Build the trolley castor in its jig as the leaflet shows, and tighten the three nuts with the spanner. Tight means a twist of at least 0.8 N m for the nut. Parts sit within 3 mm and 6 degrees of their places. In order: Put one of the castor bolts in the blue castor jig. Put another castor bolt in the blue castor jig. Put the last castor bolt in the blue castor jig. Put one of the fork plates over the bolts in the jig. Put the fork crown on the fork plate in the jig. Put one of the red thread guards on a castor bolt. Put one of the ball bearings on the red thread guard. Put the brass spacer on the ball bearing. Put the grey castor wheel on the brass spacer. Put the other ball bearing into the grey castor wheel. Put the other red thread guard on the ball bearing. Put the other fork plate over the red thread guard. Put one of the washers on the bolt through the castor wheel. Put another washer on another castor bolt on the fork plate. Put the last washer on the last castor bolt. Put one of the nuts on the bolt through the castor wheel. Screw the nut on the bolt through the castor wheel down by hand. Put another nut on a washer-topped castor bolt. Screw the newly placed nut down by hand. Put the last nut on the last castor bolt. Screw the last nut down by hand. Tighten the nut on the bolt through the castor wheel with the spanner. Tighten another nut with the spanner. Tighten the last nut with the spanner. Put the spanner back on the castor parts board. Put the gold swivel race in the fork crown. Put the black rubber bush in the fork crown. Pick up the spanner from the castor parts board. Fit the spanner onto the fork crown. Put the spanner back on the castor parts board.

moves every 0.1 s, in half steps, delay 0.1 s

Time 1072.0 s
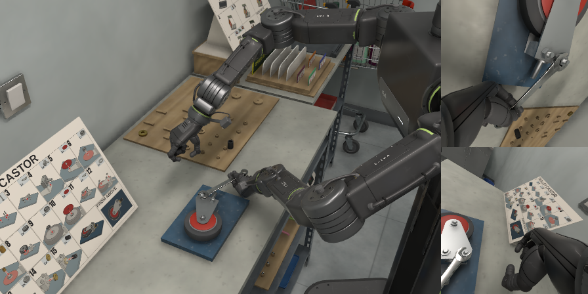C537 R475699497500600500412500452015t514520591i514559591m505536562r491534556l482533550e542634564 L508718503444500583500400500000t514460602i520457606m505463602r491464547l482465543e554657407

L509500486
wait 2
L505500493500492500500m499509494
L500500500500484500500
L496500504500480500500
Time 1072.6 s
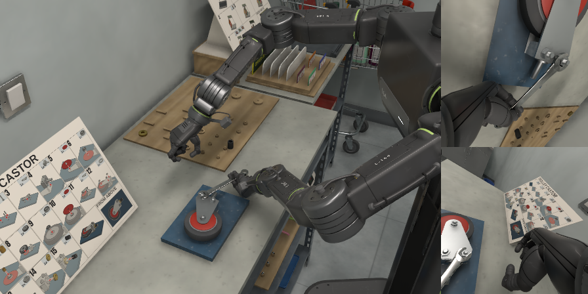C537 R475699497500600500412500452015t514520591i514559591m505536562r491534556l482533550e542634564 L508718503443500582500400500000t513460602i520458606m505463603r491464547l482465543e554658407

L493500507500480500500
L494500505500484500500m499507495
hold
hold
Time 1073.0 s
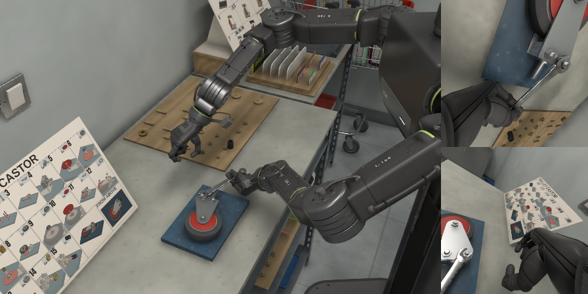C537 R476699497500600500412500452015t514520591i514559591m505536562r491534556l482533550e542634564 L506718504434500575500400500000t513460602i520458605m505464602r491464547l482465543e555661410

hold
hold
hold
Lt501488495i498508497m499504498
L502496496t499500500i500501500m500501500
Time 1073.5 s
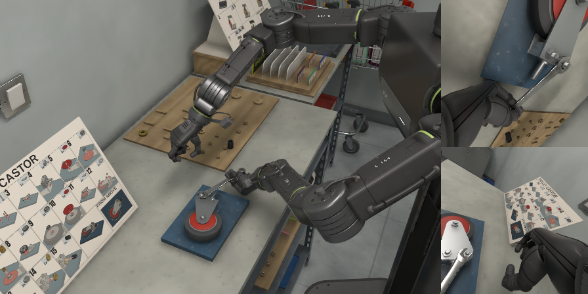C537 R475699497500600500412500452015t514520591i514559591m505536562r491534556l482533550e542634564 L506719504433500574500400500000t514460602i520458605m505464602r491464547l482465543e555661410

L502496493t499501500i499500500m500499500
L505496490t499501499i499500499m500498499
L505498488t499501499i500497500m500497499
L505498485t499502499i500497499m500496500
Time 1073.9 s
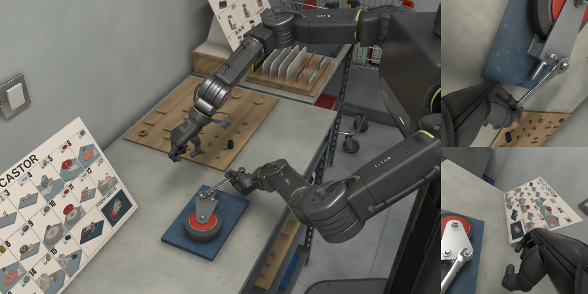C537 R475699497500600500412500452015t514520591i514559591m505536562r491534556l482533550e542634564 L506718504433500574500400500000t514463603i520455606m505463602r491464547l482465543e555661410

L507500483t499507501i501491499m501489502r500501503l500501503
L508500482500498500500i500492499m501488503
L508500482t498507502i500496499m500490502r500502506l500501505
L507500486m499493501
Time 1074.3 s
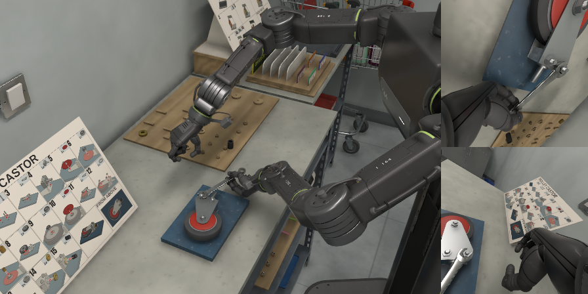C537 R475699497500600500412500452015t514520591i514559591m505536562r491534556l482533550e542634564 L506718502433500574500400500005t514468603i520449605m506452604r492465549l482466545e555661408

Lt499503501i500501500m499496501r500500503
Lm499500500r500500502l500500501
Li500501500m500503500r500500502l500500501
Li500502500
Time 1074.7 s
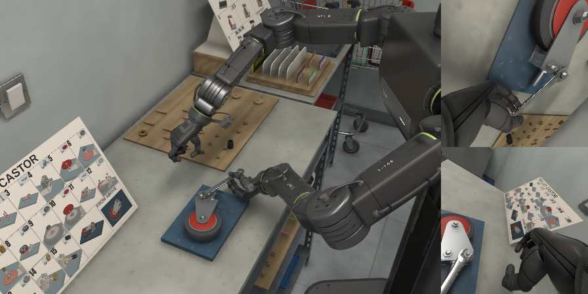C537 R475699497500600500412500452015t514520591i514559591m505536562r491534556l482533550e542634564 L507719500433500574500400500013t512472604i520447605m505446606r492466554l482466548e556661406

hold
hold
L500498503500496500500
L497498505500492500500
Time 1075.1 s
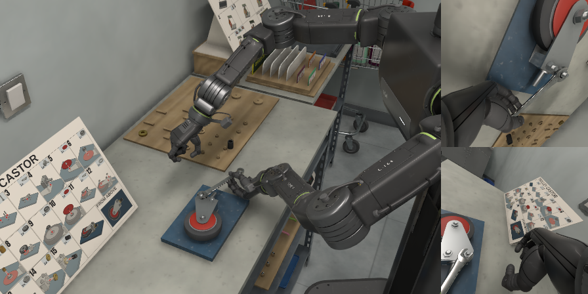C537 R475699497500600500412500452015t514520591i514559591m505536562r491534556l482533550e542634564 L507719500433500574500400500011t512472604i520449606m505448606r492466555l481466549e556661406

L495500510500488500500i499500500
L495500510500486500500
L497498508
L498498504499494501500
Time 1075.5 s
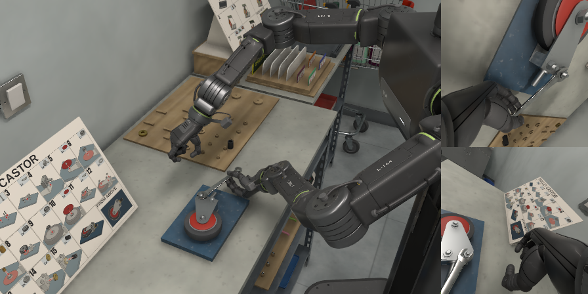C537 R475699497500600500412500452015t514520591i514559591m505536562r491534556l482533550e542634564 L506719501428500570500400500011t512472604i520449606m505448605r492466555l482466549e556663409

L500498500
hold
hold
hold
L498498504501494501500
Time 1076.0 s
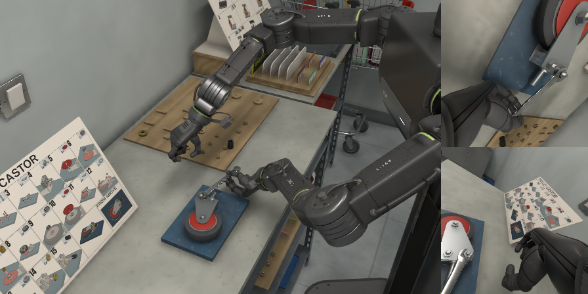C537 R475699497500600500412500452015t514520591i514559591m505536562r491534556l482533550e542634564 L505719501426500568500400501011t512472604i519449606m505448605r492466555l482466549e556663410

L495498507501488501500
L494498511500486500500
L492498509500486500500
L495498507500490500500
